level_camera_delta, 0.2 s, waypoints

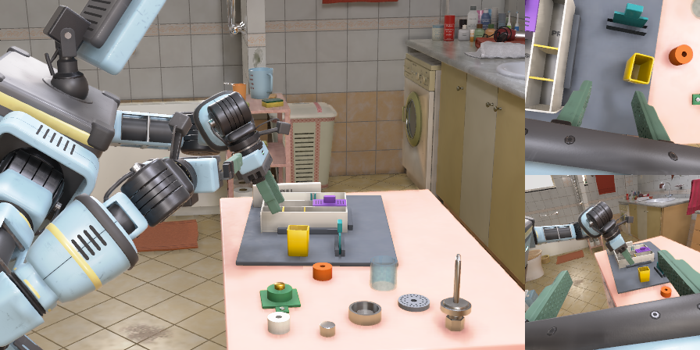R -106 320 1178, 22 7 97, 97 -9 -21, 110. L 17 496 1500, 44 90 -6, -13 0 -99, 52. Base. Camera 603, -1 28 96, 100 2 0

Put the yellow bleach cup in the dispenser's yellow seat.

R500500500 L493510492500500501500 B500500500
